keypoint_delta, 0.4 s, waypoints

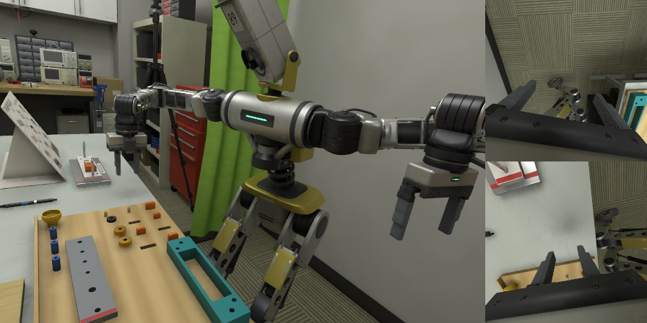R -336 339 861, -1 100 0, 83 0 56, 43. L 353 235 453, 0 100 0, -95 0 -32, 110. Base. Camera 441, 3 30 95, 99 -11 0

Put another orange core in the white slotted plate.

R596537422501499499501499499 L500500500 B500500500
